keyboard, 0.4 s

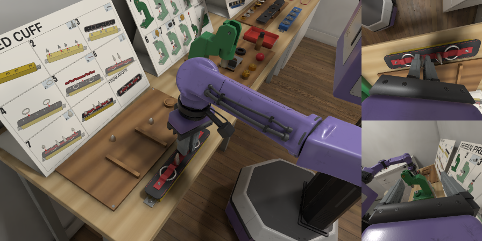R 154 299 964, -43 7 -90, -87 22 44, 94. L 65 524 428, 0 100 0, -80 0 -60, 14. Camera 574, 7 71 70, 100 -10 0

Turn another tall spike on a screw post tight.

L> e48 x14
